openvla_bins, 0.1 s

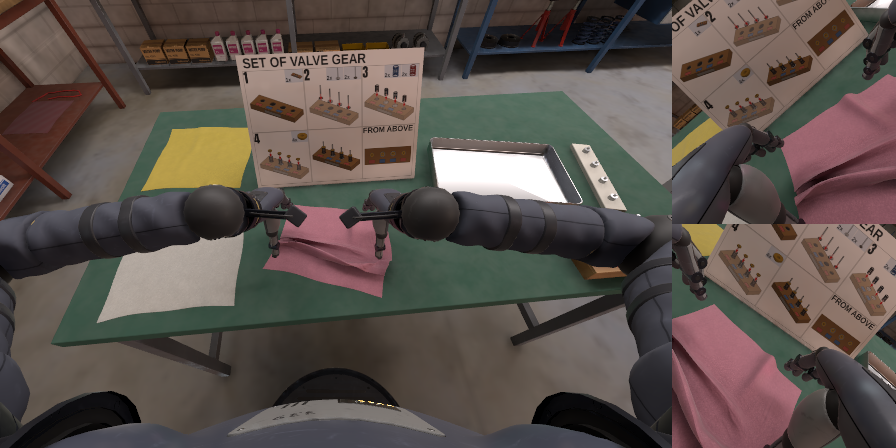R 79 10 577, -9 56 83, -12 -83 55, 96, tips 15 -12 123, 21 105 124, 4 106 125, -13 106 122, -28 102 103. L -115 7 575, 9 55 83, -12 83 -54, 96, tips 15 12 123, 21 -104 125, 4 -107 125, -12 -107 121, -27 -101 104. Base. Head 0 55. Camera 540, 0 -57 -82

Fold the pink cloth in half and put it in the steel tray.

128 128 129 128 128 128 211 128 133 128 128 124 128 128 124 128 128 124 128 128 125 129 128 127 129 128 128 129 222 128 124 128 128 132 128 128 132 128 128 132 128 128 132 130 128 128 128 128 128
